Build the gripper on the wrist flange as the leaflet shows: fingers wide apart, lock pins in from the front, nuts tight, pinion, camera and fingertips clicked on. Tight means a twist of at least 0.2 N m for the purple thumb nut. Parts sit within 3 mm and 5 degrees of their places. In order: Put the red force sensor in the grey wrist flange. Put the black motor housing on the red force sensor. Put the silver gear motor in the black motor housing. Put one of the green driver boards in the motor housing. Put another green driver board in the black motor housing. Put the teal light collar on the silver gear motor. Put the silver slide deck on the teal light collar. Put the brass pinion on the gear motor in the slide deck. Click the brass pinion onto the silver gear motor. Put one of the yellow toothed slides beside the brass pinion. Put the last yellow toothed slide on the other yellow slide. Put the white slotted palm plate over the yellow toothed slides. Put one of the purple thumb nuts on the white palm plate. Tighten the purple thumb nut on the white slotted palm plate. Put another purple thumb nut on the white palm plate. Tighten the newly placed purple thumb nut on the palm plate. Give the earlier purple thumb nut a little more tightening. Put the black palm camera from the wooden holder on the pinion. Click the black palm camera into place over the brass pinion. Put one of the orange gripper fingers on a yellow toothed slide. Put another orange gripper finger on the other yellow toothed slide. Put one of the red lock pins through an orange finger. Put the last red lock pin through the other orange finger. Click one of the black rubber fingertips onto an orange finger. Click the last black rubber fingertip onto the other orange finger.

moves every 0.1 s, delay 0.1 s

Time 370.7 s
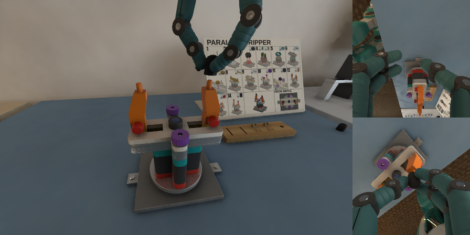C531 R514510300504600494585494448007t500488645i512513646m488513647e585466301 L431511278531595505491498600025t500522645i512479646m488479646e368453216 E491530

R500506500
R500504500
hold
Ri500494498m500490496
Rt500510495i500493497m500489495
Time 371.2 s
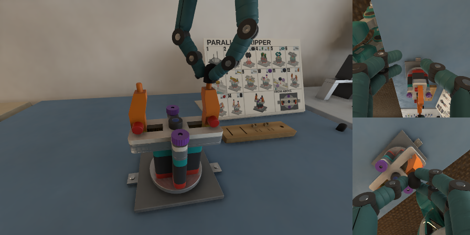C531 R514512300504600494585493448007t500489645i512513646m488513647e585466301 L431511278531595505491498600025t500522645i512479646m488479646e368453216 E491530

R500501500t500512495i500491497m500488495
Rt500513494m500487495
R500503500m500488496
R500505500t500514494i500491497m500487495e500499500
R500507500500500499500i500491496
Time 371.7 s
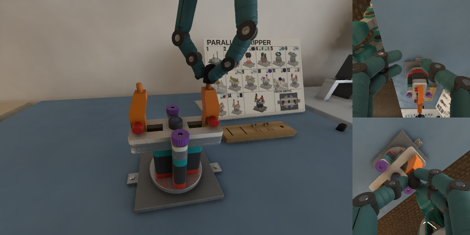C531 R514513300504600494585493448007t500489645i512513646m488512646e585466301 L431511278531595505491498600025t500522645i512479646m488479646e368453216 E491530

R501508500
R501508500t500513494
R501509500
R501509500
Rt500515493i500491497m500487495
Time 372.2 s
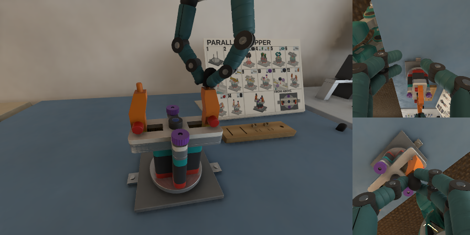C531 R514515300505600495585493448005t500489645i512512645m488511646e585467301 L431511278531595505491498600025t500522645i512479646m488479646e368453216 E491530

R501506500i500490497m500487495
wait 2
R501507500
R501509500
R501510500
R501508500
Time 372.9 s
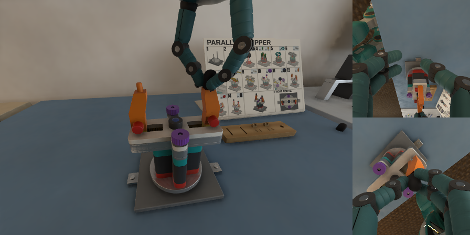C531 R514516300505600495585493448005t500489644i512512645m488511646e585468301 L431511278531595505491498600025t500522645i512479646m488479646e368453216 E491530

R501508500
R501508501499500500500
hold
R501508500
hold
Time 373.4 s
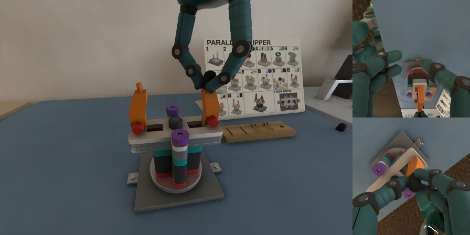C531 R514516300505600494585493448005t500490644i512512645m488511646e585468301 L431511278531595505491498600025t500522645i512479646m488479646e368453216 E491530

hold
R501504500
R501501500
hold
hold
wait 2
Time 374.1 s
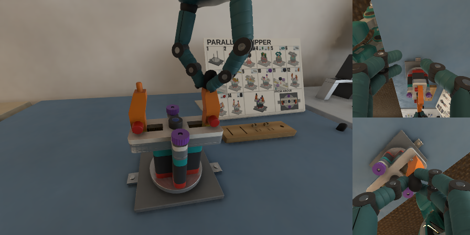C531 R514516300505600494585493448005t500490644i512512646m488512646e585468301 L431510278531595505491498600025t500522645i512479646m488479646e368453216 E491530

Rt500511495i500492497m500490496
Rt500504499i500497499m500497499
Rt500499500i500501500m500501500
Rt500498500i500502500m500502500
Rt500497500i500503500m500503500
Rt500497500i500504500m500503500
Rm500503500
Rt500498500m500502500
R500499500i500499500
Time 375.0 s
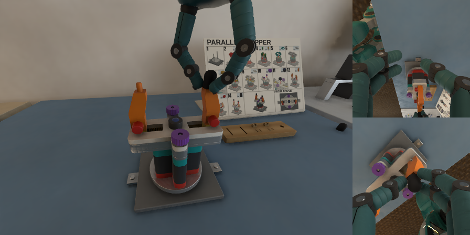C531 R514517300505600494585493448014t500485645i512517646m488516646e585468301 L431510278531595505491498600025t500522645i512479646m488479646e368453216 E491530

R500493500501500501500
R500486500502500502500t500499500i500499500
R500479500503500503500t500498500i500501500
R500475500504500503500m500501500
R500483500t500498501i500501501
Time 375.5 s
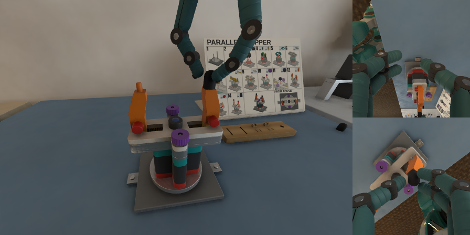C531 R514509300502600498585498448016t500483645i512517646m488517646e587463300 L431510278531595505491498600025t500522645i512479646m488479646e368453216 E491530

R500495500i500501501
hold
R500500500
R502500500t500496500i500504500m500504500
R512498503500497500500t500492500i500508500m500508500
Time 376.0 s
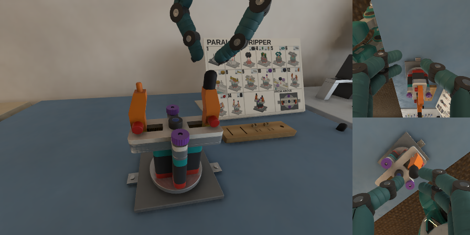C531 R514506300501600499585499448019t500481646i512518647m488518646e587462300 L431511278531595505491498600025t500522645i512479646m488479646e368453216 E491530

R524496508500492500500t500492500
R537493512500488500500
R546492514500485500500
R550492515500484500500
R550493515500484500500
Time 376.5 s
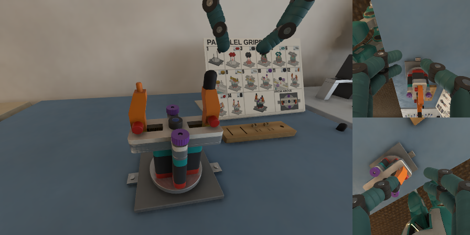C531 R532503306500600499594499466035t500473646i512526647m488525646e606462292 L431510278531595505491498600025t500522645i512479646m488479646e368453216 E491530

R550494516500484500500
R550495516500484499500
R551497516500484499500
R551498516500484500500
R550499515500483500500e523492472
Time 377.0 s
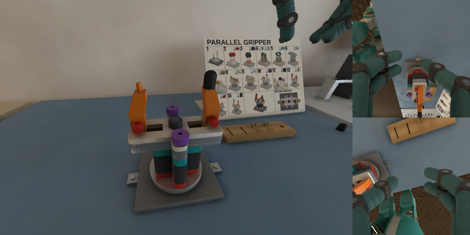C531 R559500314500600499600500495036t500473646i512526647m488525646e623460277 L431511278531595505491498600025t500522645i512479646m488479646e368453216 E491530

R550500515500483499500
R551500516501484499500
R551502516501484500500
R550504516500483500500
R549508515500483499500
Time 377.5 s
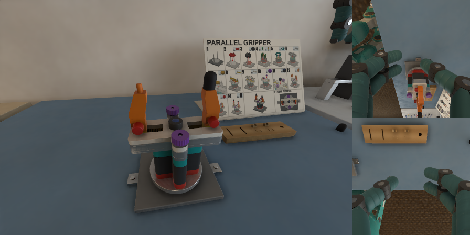C531 R587501323499600499597501526036t500473646i512526647m488525646e632457264 L431511278531595505491498600025t500522645i512479646m488479646e368453216 E491530

R548515515501484499500
R546521514501484499500
R542528513500483499500
R538533512500483500500
R534539511500484500500
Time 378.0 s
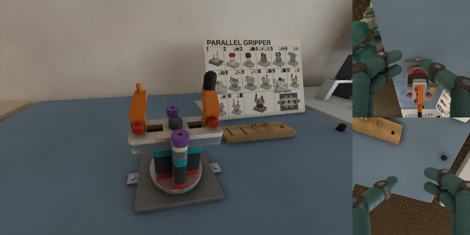C531 R611512331500600499584501554036t500473646i512526647m488526646e635460260 L431511278531595505491498600025t500522645i512479646m488479646e368453216 E491530

R532541509501484499500
R530543509501483499500
R529542509500484500500
R526539508500485500500
R524535508501487499500
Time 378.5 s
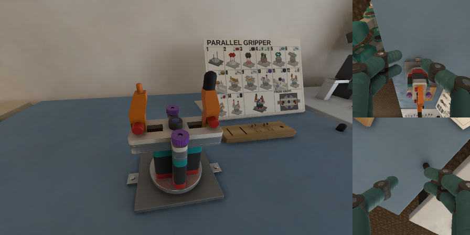C531 R628535336499600498564502576036t500473646i512526647m488526646e634469263 L431511278531595505491498600025t500522645i512479646m488479646e368453216 E491530

R519528506501490499500
R512519504501492500500
R506509502
R502503500500499499500
hold
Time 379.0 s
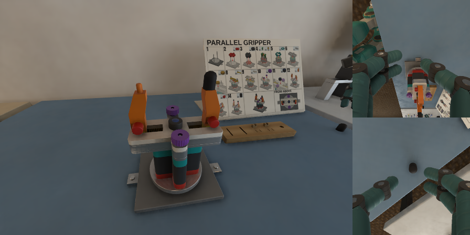C531 R635546338499600499553501585036t500473646i512526647m488526646e633474265 L431511278531595505491498600025t500522645i512479646m488479646e368453216 E491530

hold
R501508500
R503518499
R503524498
R502525499
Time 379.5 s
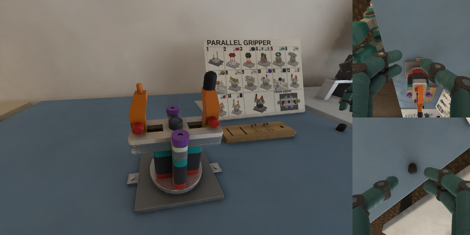C531 R636551338500600499553501585036t500473646i512526647m488526646e633477265 L431511278531595505491498600025t500522645i512479646m488479646e368453216 E491530

R501523499
R501519499
R501515499
R500510500
R499505500
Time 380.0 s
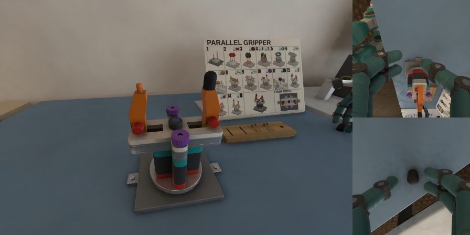C531 R637561337500600499553501585036t500473646i512526647m488526646e632482266 L431511278531595505491498600025t500522645i512479646m488479646e368453216 E491530

hold
R500500500
Rt500505500i500495500m500496500
hold
Rt500505500i500495500m500496500
Rt500505500i500495500m500496500
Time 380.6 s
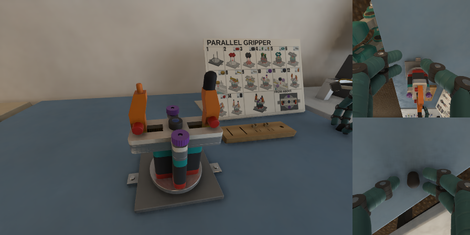C531 R637562337500600499553501585028t500477646i512522647m488522646e632482266 L431511278531595505491498600025t500522645i512479646m488479646e368453216 E491530

Rt500505500i500495500m500496500
Rt500505500i500495500m500496500
Rt500505500i500495500m500496500
Rt500505500i500495500m500496500
Rt500505500i500495500m500496500
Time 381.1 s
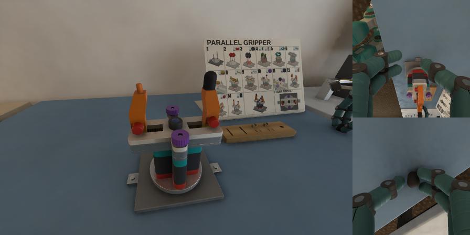C531 R637562337500600499553501585015t500484646i512515647m488517646e632482266 L431511278531595505491498600025t500522645i512479646m488479646e368453216 E491530

Rt500504500i500496500m500496501
Rt500501500i500499500m500496501
Rt500504498i500496498m500498499
Rt500510496i500492497m500494497
Rt500511495i500491496m500494496
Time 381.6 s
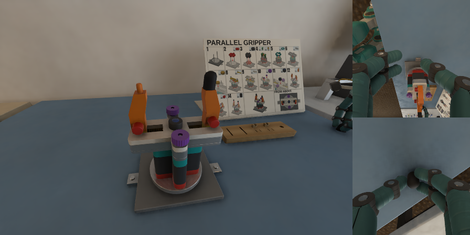C531 R637562337500600499553501585008t500487646i512512647m488514647e632482266 L431511278531595505491498600025t500522645i512479646m488479646e368453216 E491530

Ri500493497m500493497
Rm500492497
R500499500t500511495i500493497m500491496
R500497500m500490496
R500494500t500512495m500489496
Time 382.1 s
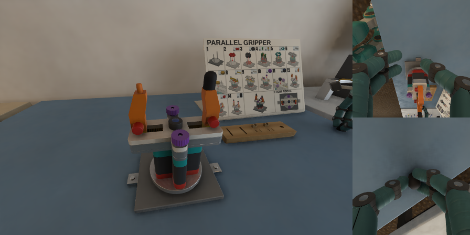C531 R637562337500600499553501585006t500489645i512509645m488514646e632482266 L431511278531595505491498600025t500522645i512479646m488479646e368453216 E491530

R500491500i500493498
R500487500
R500484500
R500485501
R500490500
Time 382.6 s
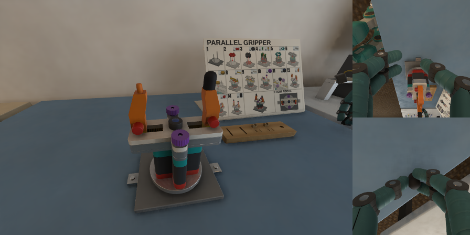C531 R637555337500600499553501585006t500489645i512510646m488514646e633478265 L431511278531595505491498600025t500522645i512479646m488479646e368453216 E491530

R500495500
hold
hold
hold
R493490498500499501500e502490498
R486478496500498501500
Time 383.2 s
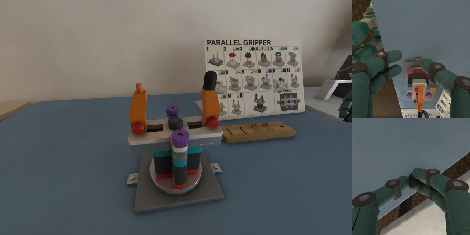C531 R636553337500600499552501585006t500489645i512510646m488514646e633476265 L431511278531595505491498600025t500522645i512479646m488479646e368453216 E491530

R479466494500497500500
R474460492500496500500
R472456492500495500500
R472456492499496500500
R471456492499496500500
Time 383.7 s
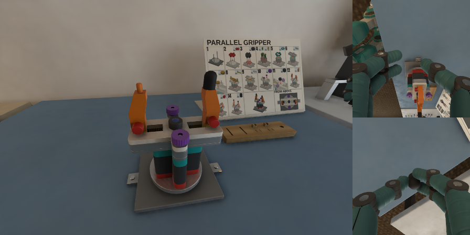C531 R624533334500600500546500589006t500489645i512510646m488514646e635465260 L431511278531595505491498600025t500522645i512479646m488479646e368453216 E491530

R471457492500496500500
R471457492500495501500
R471458491499495501500
R467461491499496500500
R462465490500496500500
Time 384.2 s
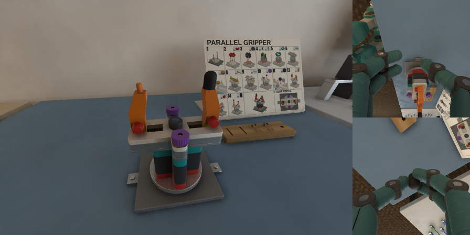C531 R608509329500600499539501592006t500489645i512510646m488514646e634458260 L431511278531595505491498600025t500522645i512479646m488479646e368453216 E491530

R458471488500496500500
R455477487499496500500
R452485486499495501500
R450491486500495501500e488499518
R449496486500496500500
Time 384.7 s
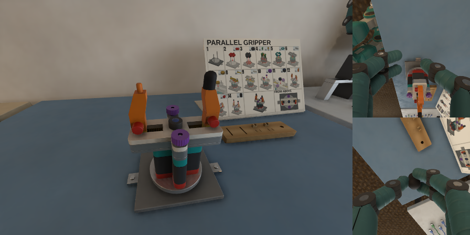C531 R584496322500600500531500595006t500489645i512510646m488514646e629457268 L431511278531595505491498600025t500522645i512479646m488479646e368453216 E491530

R449499486499496500500t500511495i500493497m500488495
R449500486499496501500e480499524
R449500486500496501500e478496524
R449500485500495500500e475494524
R449501485499495500500e471493525
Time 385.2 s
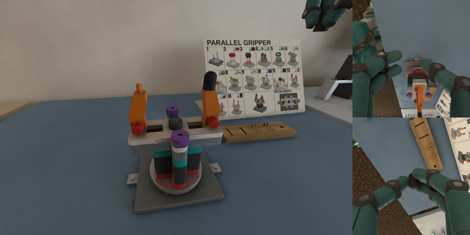C531 R556496314501600500523500597006t500489645i512510646m488514646e617457282 L431511278531595505491498600025t500522645i512479646m488479646e368454216 E491530

R449499486500496501500e468494524
R450504485500496501500e464501526
R450505485500495500500e461502525
R450507486500495500500e458502523
R449508486500496501500
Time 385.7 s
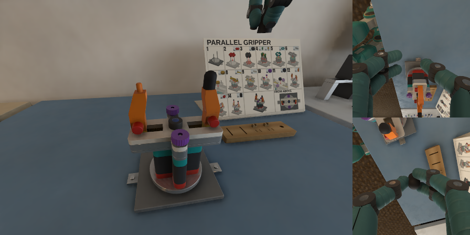C531 R531497307502600500515500599006t500489645i512510646m488514646e602456293 L431511278531595505491498600025t500522645i512479646m488479646e368453216 E491530

R450511486500496501500
R451513486500496500500
R452514486500496500500
R456515487500496501500
R461513489500496501500
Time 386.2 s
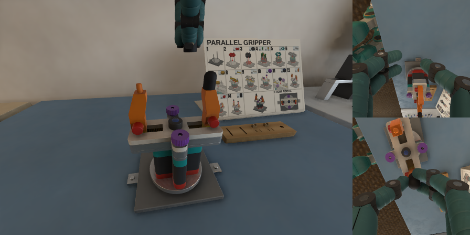C531 R501504298502600500506500600006t500489645i512510646m488514646e572459303 L431511278531595505491498600025t500522645i512479646m488479646e368453216 E491530

R470510491
R478507494500498500500
R489504497
R497501499
R500499500501500501500
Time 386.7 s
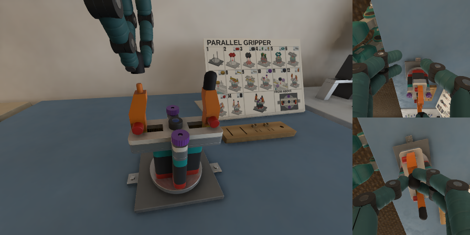C531 R489508295502600500503500600006t500489645i512510646m488514646e562461304 L431511278531595505491498600025t500522645i512479646m488479646e368453216 E491530

hold
hold
R501504500499500501500
R501508500
R501509500
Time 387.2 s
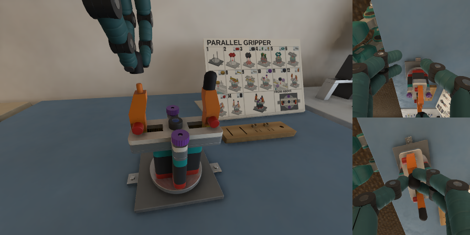C531 R489509295501600500503500600006t500489645i512510646m488514646e563462304 L431511278531595505491498600025t500522645i512479646m488479646e368453216 E491530

R500507499t500512495i500494498m500487495
R500506499
R500504500
R500502501
hold
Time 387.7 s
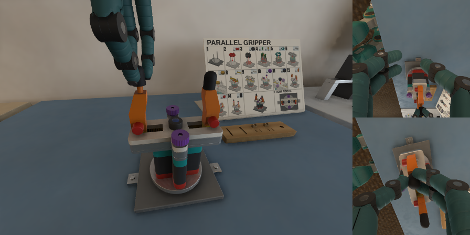C531 R489512295501600500502500600006t500489645i512510646m488514646e563463304 L431511278531595505491498600025t500522645i512479646m488479646e368453216 E491530

R500501500
hold
R500501500
R500503500
R500505500
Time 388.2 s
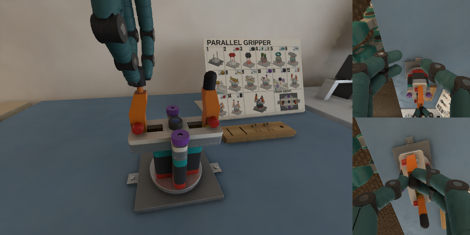C531 R489512295501600500503500600006t500489645i512510646m488514646e563464304 L431511278531595505491498600025t500522645i512479646m488479646e368453216 E491530

R500507500
R500508500500500501500
R500508500
R500509500
R500509500
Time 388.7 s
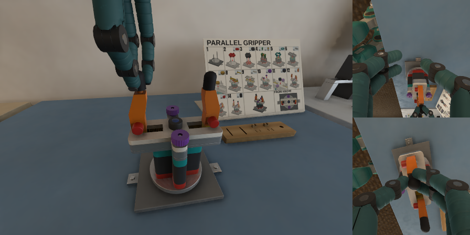C531 R489514295499600500502500600006t500489645i512509646m488514646e563465304 L431511278531595505491498600025t500522645i512479646m488479646e368453216 E491530

R500509500
hold
hold
R500503500
R500500500
hold
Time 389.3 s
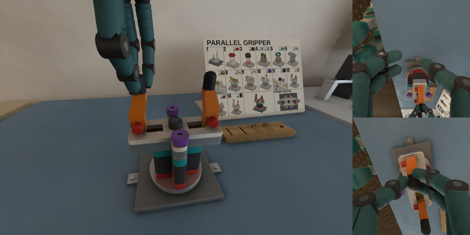C531 R489515295500600500502500600006t500489645i512509646m488514646e563465304 L431511278531595505491498600025t500522645i512479646m488479646e368453216 E491530

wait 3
Rt500509496i500496499m500490496
Rt500503499i500499500m500497499
Rt500499500i500501500m500501500
Rt500498500i500502500m500502500
Rt500497500i500503500m500503500
Rt500497500i500504500m500503500
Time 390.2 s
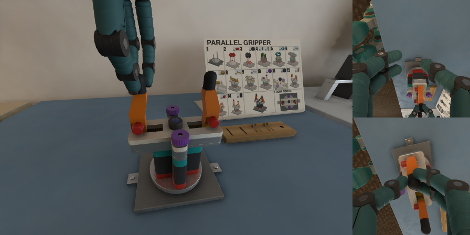C531 R489515295500600500502500600010t500487645i512511646m488517646e563465304 L431511278531595505491498600025t500522645i512479646m488479646e368453216 E491530

Ri500504500
Rt500497500i500504500m500501500
R500499500m500499500
R500495500t500498500i500502500m500498500
R500489501
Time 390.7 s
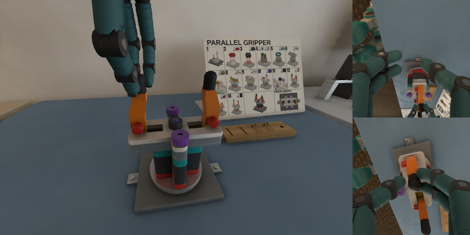C531 R489515294500600500502500600017t500483645i512516646m488518646e563465304 L431511278531595505491498600025t500522645i512479646m488479646e368453216 E491530

R500482501500500499500i500501500
R500479500499500499500
R499486499
R500496500
hold
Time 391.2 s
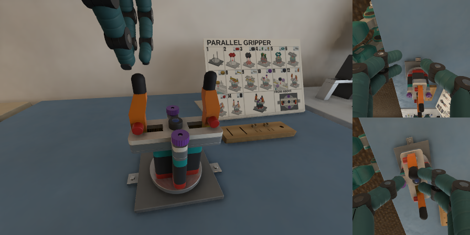C531 R489507295500600499502501600018t500482645i512517646m488517646e563461304 L431511278531595505491498600025t500522645i512479646m488479646e368453216 E491530

hold
R500500500
hold
R504497500t500491500i500509500m500509500 Lt500509500i500491500m500491500
R512491500t500482500i500517500m500517500 Lt500517500i500483500m500483500
R522486500t500481500i500519500m500520500
R532484500t500487500i500514500 Lt500510500
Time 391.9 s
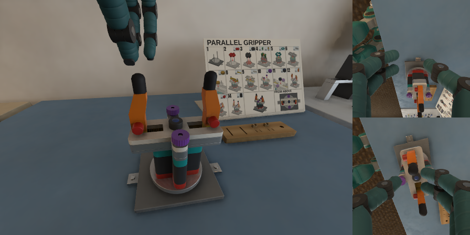C531 R493504295500600499502501600040t500470646i512528647m488528646e568459303 L431511278531595505491498600047t500533645i512469647m488468646e368453216 E491530

R539487501m500507500e538485493 Lm500496500
R541490501e543480489
R542493501e543486487
R542496501
R540498501
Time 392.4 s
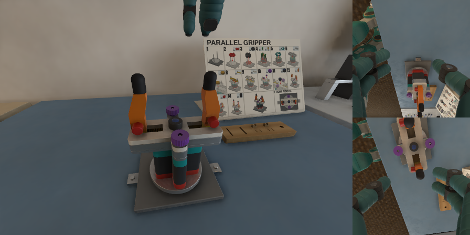C531 R514498295500600499502501600059t500461646i512538646m488538646e590453297 L431511278531595505491498600059t500539645i512463646m488462646e368453216 E491530

R537499501
R531500500
R523500500
R514500501
R506500501
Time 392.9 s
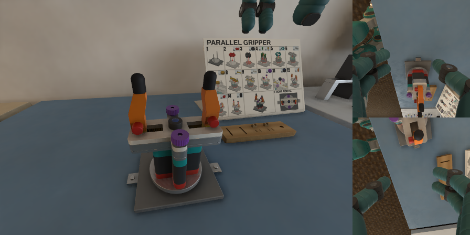C531 R531498295500600499502501600059t500461646i512538646m488538646e605453291 L431511278531595505491498600059t500539645i512463646m488462646e368453216 E491530

hold
hold
hold
hold
hold
